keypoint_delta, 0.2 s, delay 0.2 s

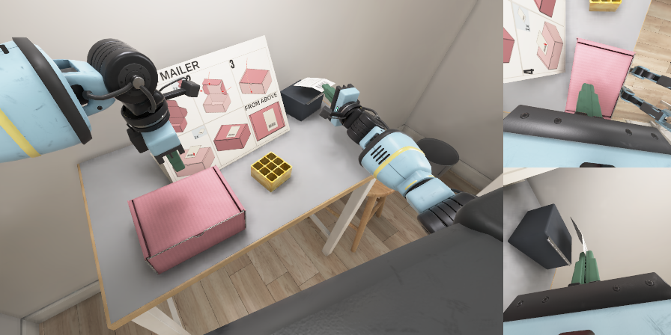R 235 430 702, -31 1 95, 1 -100 1, 0. L -150 377 336, 12 99 7, 50 0 -87, 0. Base. Camera 1363, 0 76 65, 100 0 0

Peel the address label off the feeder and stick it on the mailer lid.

R493454455504521497500531499 L500500500 B500500500
